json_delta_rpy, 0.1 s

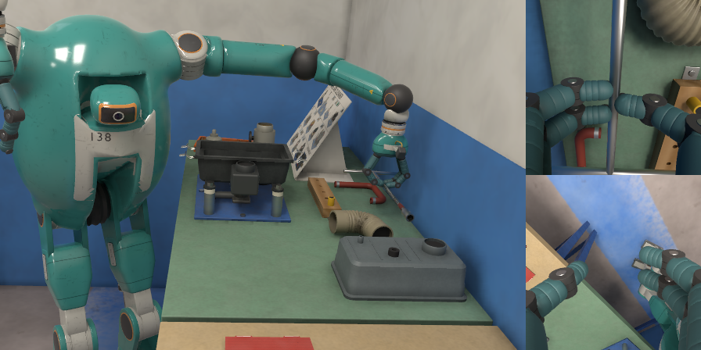R 497 -329 335, 1 0 -100, -90 -43 0, 45, tips 0 -32 146, 12 31 147, -12 30 147. L 447 598 102, -1 0 -100, -50 -87 1, 1, tips 0 10 129, 12 -8 130, -12 -8 130. Base. Camera 1358 -466 572, -76 56 -32, 57 82 7

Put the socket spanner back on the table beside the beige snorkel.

{"left": {"position": {"x": 0.1, "y": 2.2, "z": -19.5}, "grip": 0.00}}
